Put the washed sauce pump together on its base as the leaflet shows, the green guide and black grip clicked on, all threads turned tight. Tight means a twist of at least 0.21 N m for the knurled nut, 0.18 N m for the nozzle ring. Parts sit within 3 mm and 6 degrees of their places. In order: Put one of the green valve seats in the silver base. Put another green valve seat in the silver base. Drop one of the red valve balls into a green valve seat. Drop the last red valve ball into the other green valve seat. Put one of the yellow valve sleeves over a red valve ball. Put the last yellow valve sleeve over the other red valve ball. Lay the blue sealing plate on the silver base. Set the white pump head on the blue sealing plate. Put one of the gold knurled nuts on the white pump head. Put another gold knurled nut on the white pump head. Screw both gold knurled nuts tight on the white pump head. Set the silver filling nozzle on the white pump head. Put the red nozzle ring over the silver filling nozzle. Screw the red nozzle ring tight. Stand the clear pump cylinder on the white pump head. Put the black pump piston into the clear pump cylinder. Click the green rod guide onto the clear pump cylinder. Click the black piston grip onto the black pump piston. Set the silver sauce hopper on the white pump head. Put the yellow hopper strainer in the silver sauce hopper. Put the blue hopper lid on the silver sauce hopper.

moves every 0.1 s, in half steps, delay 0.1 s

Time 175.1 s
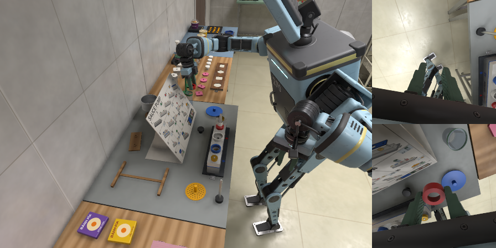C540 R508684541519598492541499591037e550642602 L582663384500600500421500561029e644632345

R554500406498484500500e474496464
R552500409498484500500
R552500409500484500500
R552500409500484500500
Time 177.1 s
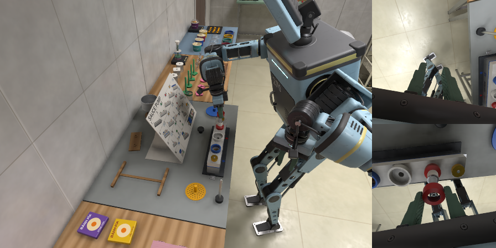C540 R541692488522598498509500600037e535645566 L582664384500600500421500561029e644632345

R500540500
R500534500
R500520500
hold
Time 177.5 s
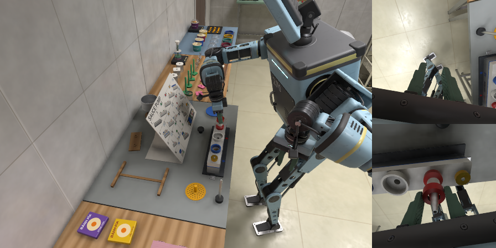C540 R541699488521598498509500600037e536649566 L582664384500600500421500561029e644632345

hold
R500500500
hold
R500506500
R500510500
R500508500
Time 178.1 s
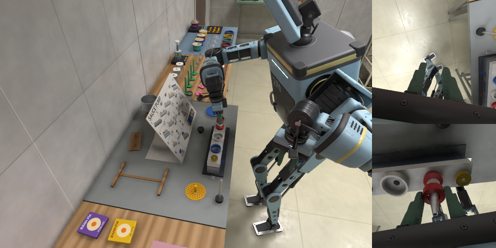C540 R541700488522598498509500600037e537650567 L582664384500600500421500561029e644632345

hold
hold
R500502498500500500510
hold
hold
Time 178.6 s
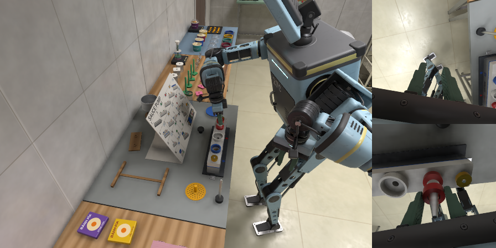C540 R541701489522598498509500600038e537650566 L582664384500600500421500561029e644632345

hold
hold
hold
R500468500
R500436502500498502500
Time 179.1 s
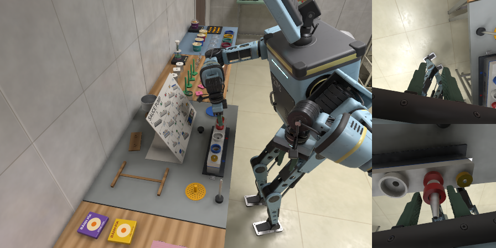C540 R541699488522598498509500600047e536649566 L581664384500600500421500561029e644632345

R500426502500486502500
R500436502500472502503
R498456502500452504500
R498478502500438506500e491460483
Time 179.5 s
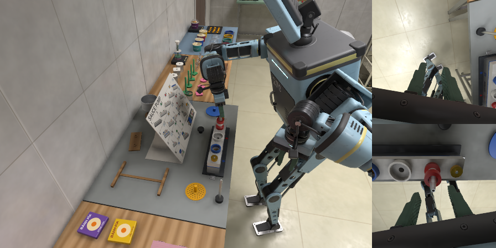C540 R541685489519598502488501599050e534641564 L582663384500600500421500561029e644632345

R500496502499430508500e491458487
R498504500497430508500
R498512502496430506500
R498512500496430506500
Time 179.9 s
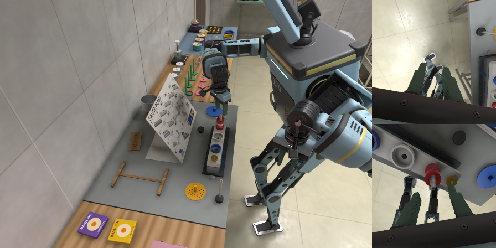C540 R541685489511599508440500580050e533636562 L582664384500600500421500561029e644632345

R498512500496430506500
R498512500494430504500
R500512498494430502500
R500514498492430502500
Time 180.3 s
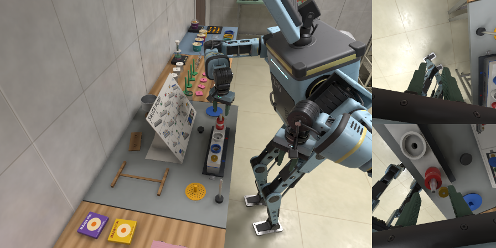C540 R540688489504600508411500546050e533636562 L582664384500600500421500561029e644632345

R498512498492430502500
R498512500492430500500
R500512498492430500500e503498512
R502512498494434498500
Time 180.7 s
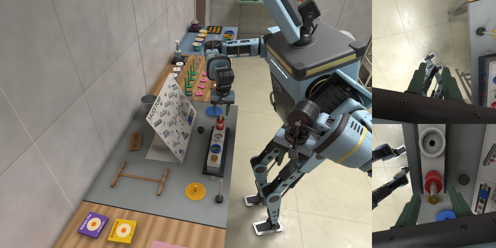C540 R540691489500600502401500488050e534637564 L582664384500600500421500561029e644632345

R500506498496458500500
R500504500
R500500500500498500500
hold
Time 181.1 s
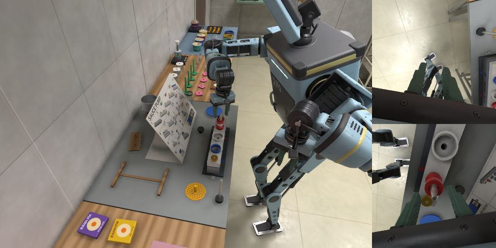C540 R540692488500600500405500470050e534637565 L582664384500600500421500561029e644632345

hold
R500522500500500498500
R500542502500500496500
R500544502
R500534500
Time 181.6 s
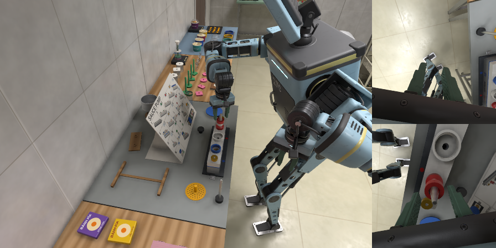C540 R540696489501600500405502470050e534640565 L582664384500600500421500561029e644632345

R502520500
R500506500
hold
R500500500500500500481
R500500500
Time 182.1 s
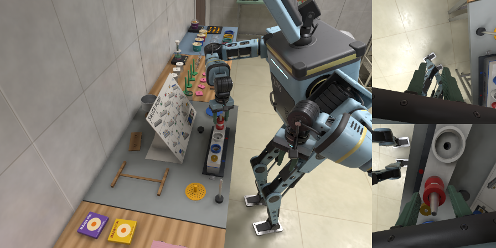C540 R540701489502600500405502470050e535642566 L582663384500600500421500561029e644632345

hold
hold
hold
R500500500500500500493
R500502500500500500504
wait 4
R500502500500546500500
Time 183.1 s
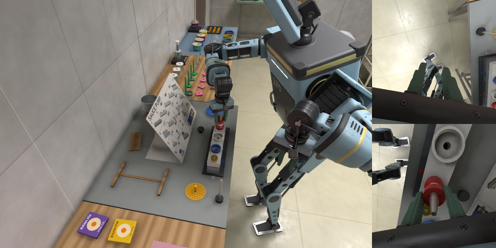C540 R540701489502600500405502470037e535642566 L582664384500600500421500561029e644632345

R500502500500594500500
R500502500500612500500
R500502500502612500500
R500502500502614500500
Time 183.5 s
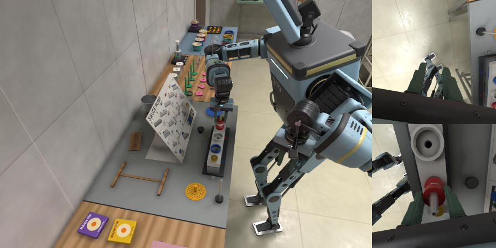C540 R540701489502600500405502532037e535646566 L582664384500600500421500561029e644632345

R500502500502614500500
R500502500500614500500e504512500
R500502500502612500500
R500502500502612500500
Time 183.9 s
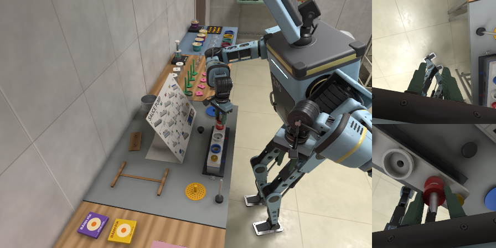C540 R540701489502600499452501588037e536648566 L582663384500600500421500561029e644632345

R500502500502614500500
R500502500502614500500
R500500500502612500500
R500500500502612500500
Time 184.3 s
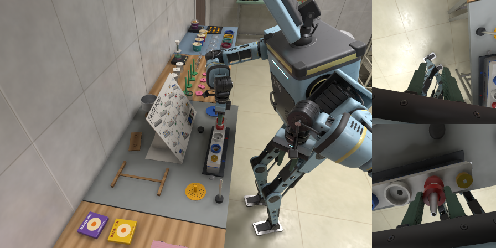C540 R540701489501600499542500591037e538654566 L582664384500600500421500561029e644632345

R500500500502610500500
R500500500502594498500
R500500500502574498510e502508496
R500500500502542498509
